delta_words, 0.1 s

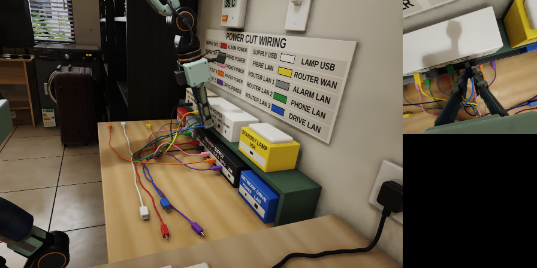R 35 251 766, 31 94 11, 35 0 -94, 15. Camera 1129, 3 36 93, 100 -8 0

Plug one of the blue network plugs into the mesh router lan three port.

R right 2 down 1 away 3 tipaway 0 close 15
